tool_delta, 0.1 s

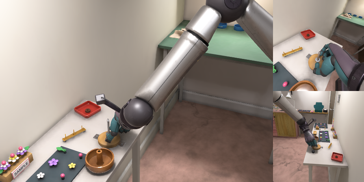R -89 614 759, -46 88 6, 13 0 99, 17, tips 17 25 107, 17 69 108, 6 44 74, -10 40 65, -22 40 57. Camera 640, 0 51 86, 100 0 0

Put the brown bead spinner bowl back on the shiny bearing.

R493500481500500500501t500499500i500500500m500500500r500500501l500500501
